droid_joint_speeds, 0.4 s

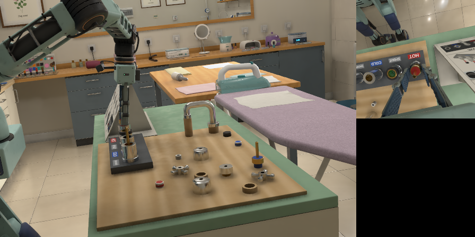R joints 18 61 77 101 -55 76 -109, 414 256 107, -15 -1 -99, -6 100 0, 40. Torso joints 376. Base. Camera 365 -1171 436, 16 96 -24, 98 -19 -10

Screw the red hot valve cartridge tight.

[0.06, -0.19, 0.02, 0.29, -0.20, -0.25, 0.24, 0.71, 0.000, 0.000, 0.000, 0.000]
